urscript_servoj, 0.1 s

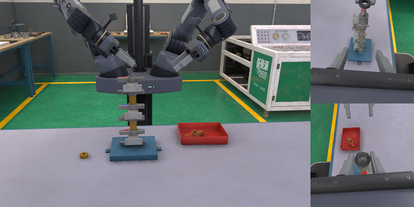R joints 6 43 20 70 18 66 90, 571 -29 359, -2 77 -64, 100 3 0, 35. L joints 4 39 -3 72 33 75 74, 566 133 343, 1 -77 -64, -100 -2 0, 62. Torso joints 499. Base. Camera 1557 -2 548, -94 6 -33, 6 100 0
servoj([0.0976, 0.7535, 0.3481, 1.2266, 0.3121, 1.1459, 1.5750]) # right
rq_move(174) # right
servoj([0.0736, 0.6723, -0.0522, 1.2579, 0.5750, 1.3074, 1.2906]) # left
rq_move(110) # left
set_torso([0.499])
set_base([0.000, 0.000, 0.0000])

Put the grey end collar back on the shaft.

servoj([0.1001, 0.7554, 0.3482, 1.2323, 0.3129, 1.1399, 1.5699]) # right
rq_move(197) # right
